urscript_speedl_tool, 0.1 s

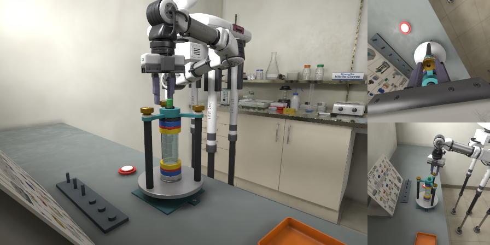R -56 60 598, 0 100 -1, 90 0 43, 28. Base. Camera 302, 0 20 98, 100 0 0

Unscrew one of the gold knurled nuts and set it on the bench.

speedl(in_tool([-0.008, -0.004, 0.000, -0.01, 0.01, -2.23]), a=5)
rq_move(211)
set_base([0.000, 0.000, 0.00])
